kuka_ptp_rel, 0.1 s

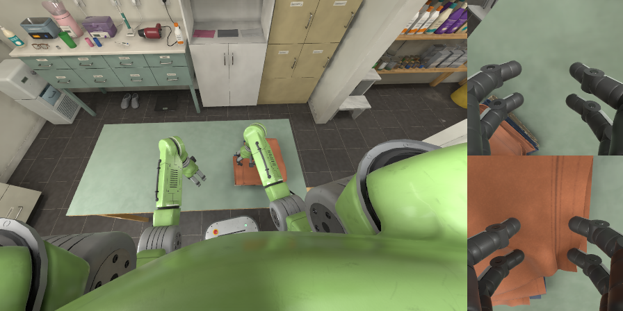R joints -5 -27 57 69 45 -121 -33, 427 -154 111, 1 6 -100, 18 98 6, 46, tips 19 -31 147, 18 31 147, -18 31 147, -18 -31 147. L joints -8 -30 61 70 137 137 -2, 379 120 131, -15 -12 -98, 75 63 -19, 46, tips 18 31 147, 18 -31 147, -18 -31 147, -18 31 147. Torso joints 845. Base. Head -12 63. Camera 94 -13 872, 45 -9 -89, -20 -98 0

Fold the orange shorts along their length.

R: PTP_REL {A1 -1.89, A2 0.53, A3 -0.14, A4 -0.77, A5 -1.09, A6 0.04, A7 1.68}
R: GRIP(45.5)
L: GRIP(46.2)
